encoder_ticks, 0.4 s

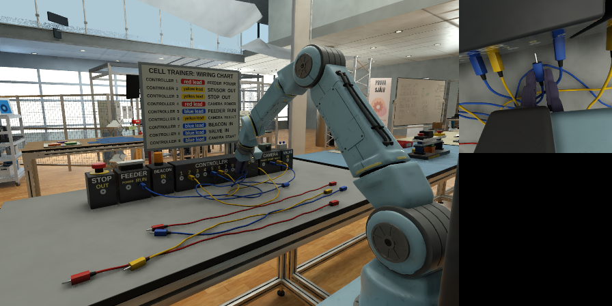R joints 11 33 5 92 -6 33 -18, 681 -75 61, 45 0 -89, 0 -100 0, 13. Torso joints 457. Base. Camera -112 507 293, 81 -56 -17, -57 -82 -1
2176,2423,2103,3099,1976,2422,1846,13,457,0,0,2048

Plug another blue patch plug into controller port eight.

2178,2425,2106,3097,1977,2420,1843,0,457,0,0,2048
